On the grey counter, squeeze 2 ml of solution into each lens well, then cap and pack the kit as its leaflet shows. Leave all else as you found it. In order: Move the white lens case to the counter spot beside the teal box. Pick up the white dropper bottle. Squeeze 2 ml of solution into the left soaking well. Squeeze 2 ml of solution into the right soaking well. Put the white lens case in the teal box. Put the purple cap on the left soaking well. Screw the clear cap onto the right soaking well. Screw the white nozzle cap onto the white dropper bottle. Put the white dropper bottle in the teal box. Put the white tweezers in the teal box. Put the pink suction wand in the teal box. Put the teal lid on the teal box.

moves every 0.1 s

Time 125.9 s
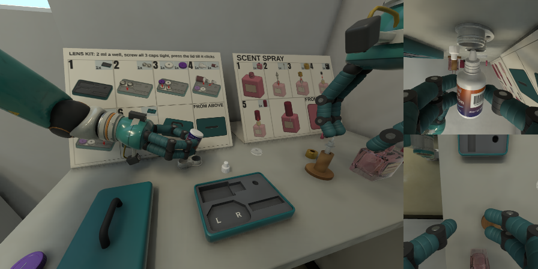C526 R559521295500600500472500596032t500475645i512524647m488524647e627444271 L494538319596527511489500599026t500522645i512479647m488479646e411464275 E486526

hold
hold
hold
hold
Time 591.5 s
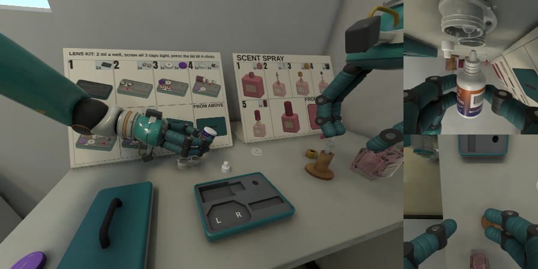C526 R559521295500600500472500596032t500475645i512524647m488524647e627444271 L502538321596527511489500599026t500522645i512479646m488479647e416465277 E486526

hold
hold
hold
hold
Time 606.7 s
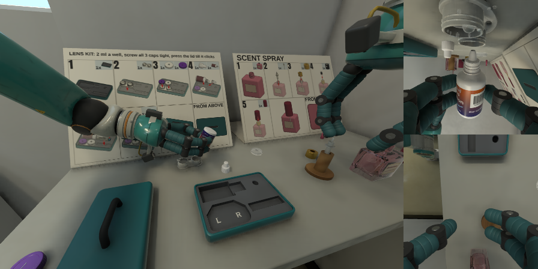C526 R559521295500600500472500596032t500475645i512524647m488524647e627444271 L502538321596527511489500599026t500521645i512479646m488479647e416465277 E486526

hold
hold
hold
hold
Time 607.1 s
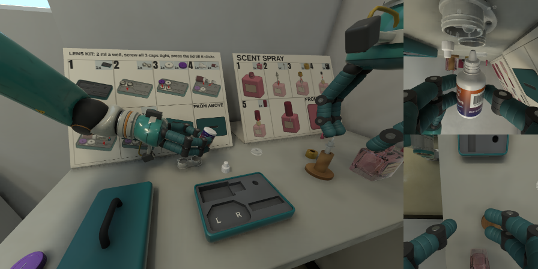C526 R559521295500600500472500596032t500475645i512524647m488524647e627444271 L502538321596527511489500599026t500521645i512479646m488479647e416465277 E486526

hold
hold
hold
hold
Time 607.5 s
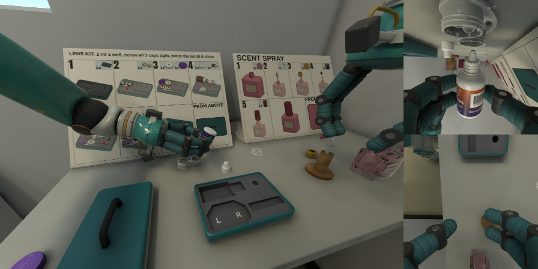C526 R559521295500600500472500596032t500475645i512524647m488524647e627444271 L502538321596527511489500599026t500521645i512479646m488479647e416465277 E486526

hold
hold
hold
hold
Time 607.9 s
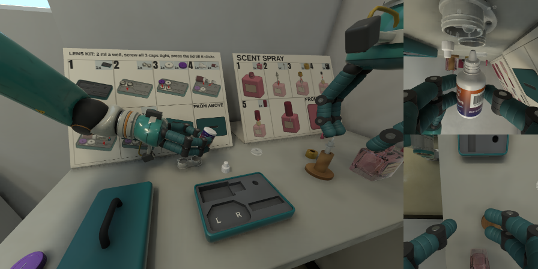C526 R559521295500600500472500596032t500475645i512524647m488524647e627444271 L502538321596527511489500599026t500521645i512479646m488479647e416465277 E486526

hold
hold
hold
hold
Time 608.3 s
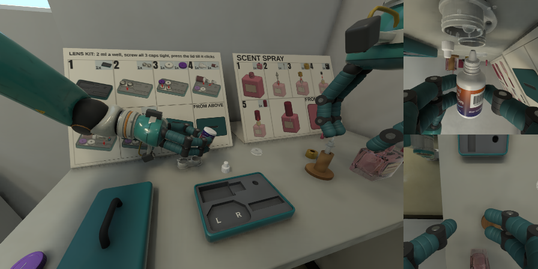C526 R559521295500600500472500596032t500475645i512524647m488524647e627444271 L502538321596527511489500599026t500521645i512479646m488479647e416465277 E486526

hold
hold
hold
hold
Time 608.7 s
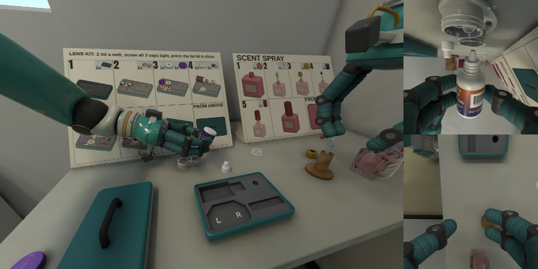C526 R559521295500600500472500596032t500475645i512524647m488524647e627444271 L502538321596527511489500599026t500521645i512479646m488479647e416465277 E486526

hold
hold
hold
hold
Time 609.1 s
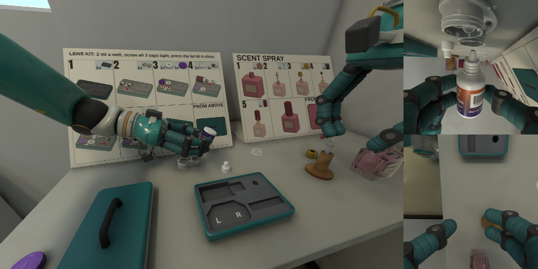C526 R559521295500600500472500596032t500475645i512524647m488524647e627444271 L502538321596527511489500599026t500521645i512479646m488479647e416465277 E486526

hold
hold
hold
hold
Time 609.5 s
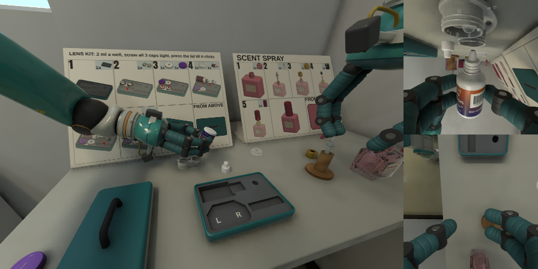C526 R559521295500600500472500596032t500475645i512524647m488524647e627444271 L502538321596527511489500599026t500521645i512479646m488479647e416465277 E486526

hold
hold
hold
hold
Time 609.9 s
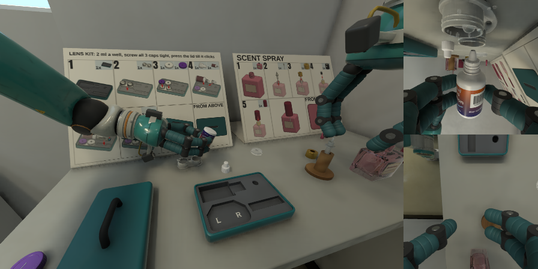C526 R559521295500600500472500596032t500475645i512524647m488524647e627444271 L502538321596527511489500599026t500521645i512479646m488479647e416465277 E486526

hold
hold
hold
hold
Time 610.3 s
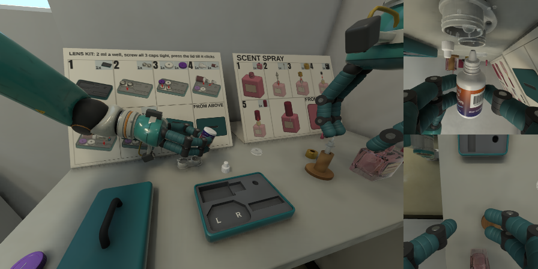C526 R559521295500600500472500596032t500475645i512524647m488524647e627444271 L502538321596527511489500599026t500521645i512479646m488479647e416465277 E486526

hold
hold
hold
hold
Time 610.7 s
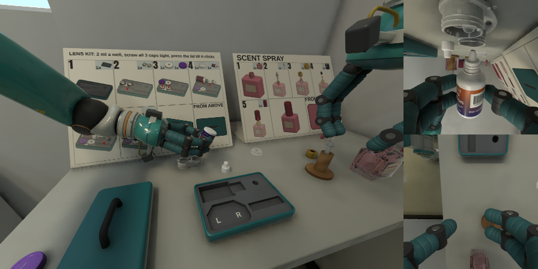C526 R559521295500600500472500596032t500475645i512524647m488524647e627444271 L502538321596527511489500599026t500521645i512479646m488479647e416465277 E486526

hold
hold
hold
hold
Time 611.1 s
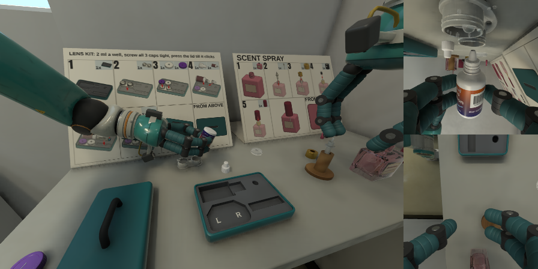C526 R559521295500600500472500596032t500475645i512524647m488524647e627444271 L502538321596527511489500599026t500521645i512479646m488479647e416465277 E486526

hold
hold
hold
hold
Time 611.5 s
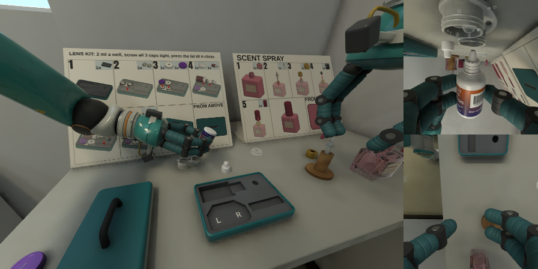C526 R559521295500600500472500596032t500475645i512524647m488524647e627444271 L502538321596527511489500599026t500521645i512479646m488479647e416465277 E486526

hold
hold
hold
hold
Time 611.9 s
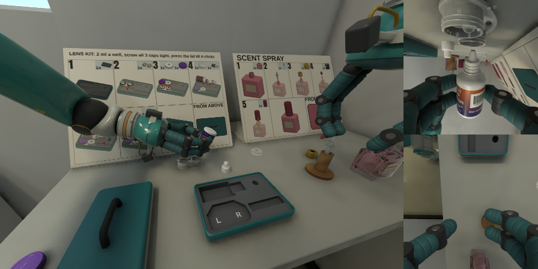C526 R559521295500600500472500596032t500475645i512524647m488524647e627444271 L502538321596527511489500599026t500521645i512479646m488479647e416465277 E486526

hold
hold
hold
hold
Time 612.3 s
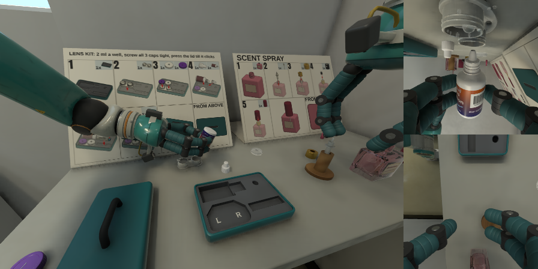C526 R559521295500600500472500596032t500475645i512524647m488524647e627444271 L502538321596527511489500599026t500521645i512479646m488479647e416465277 E486526

hold
hold
hold
hold
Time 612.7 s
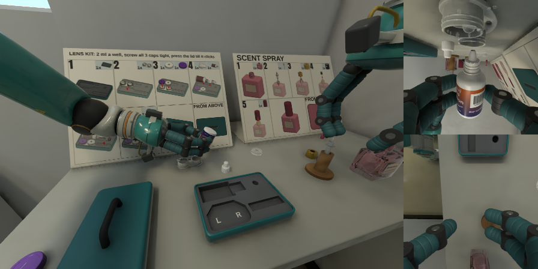C526 R559521295500600500472500596032t500475645i512524647m488524647e627444271 L502538321596527511489500599026t500521645i512479646m488479647e416465277 E486526

hold
hold
hold
hold
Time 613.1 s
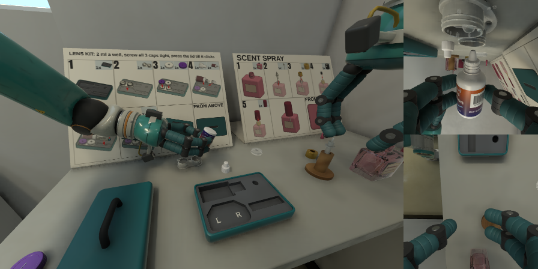C526 R559521295500600500472500596032t500475645i512524647m488524647e627444271 L502538321596527511489500599026t500521645i512479646m488479647e416465277 E486526

hold
hold
hold
hold
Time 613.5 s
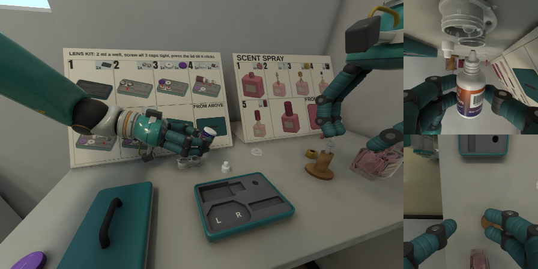C526 R559521295500600500472500596032t500475645i512524647m488524647e627444271 L502538321596527511489500599026t500521645i512479646m488479647e416465277 E486526

hold
hold
hold
hold
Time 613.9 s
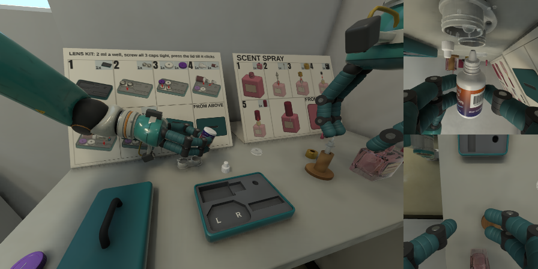C526 R559521295500600500472500596032t500475645i512524647m488524647e627444271 L502538321596527511489500599026t500521645i512479646m488479647e416465277 E486526

hold
hold
hold
hold
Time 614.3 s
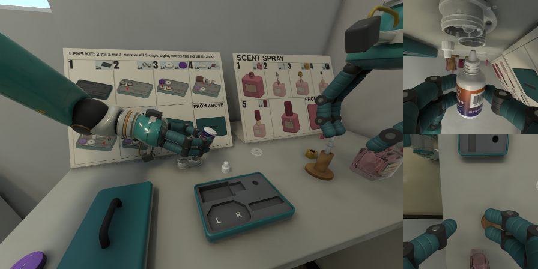C526 R559521295500600500472500596032t500475645i512524647m488524647e627444271 L502538321596527511489500599026t500521645i512479646m488479647e416465277 E486526

hold
hold
hold
hold
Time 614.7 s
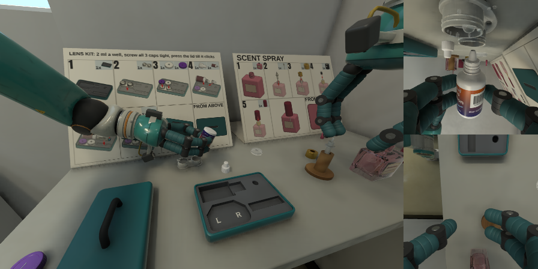C526 R559521295500600500472500596032t500475645i512524647m488524647e627444271 L502538321596527511489500599026t500521645i512479646m488479647e416465277 E486526

hold
hold
hold
hold
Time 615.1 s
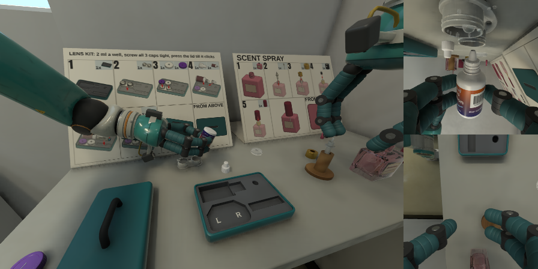C526 R559521295500600500472500596032t500475645i512524647m488524647e627444271 L502538321596527511489500599026t500521645i512479646m488479647e416465277 E486526

hold
hold
hold
hold
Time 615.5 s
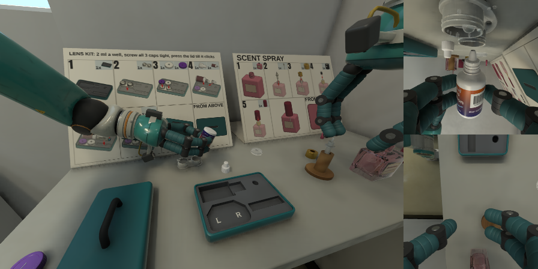C526 R559521295500600500472500596032t500475645i512524647m488524647e627444271 L502538321596527511489500599026t500521645i512479646m488479647e416465277 E486526

hold
hold
hold
hold
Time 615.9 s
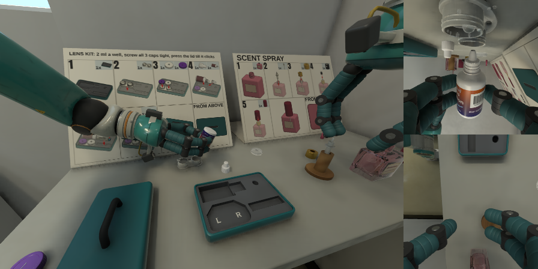C526 R559521295500600500472500596032t500475645i512524647m488524647e627444271 L502538321596527511489500599026t500521645i512479646m488479647e416465277 E486526

hold
hold
hold
hold
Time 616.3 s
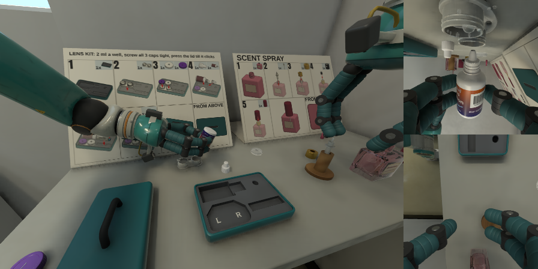C526 R559521295500600500472500596032t500475645i512524647m488524647e627444271 L502538321596527511489500599026t500521645i512479646m488479647e416465277 E486526

hold
hold
hold
hold
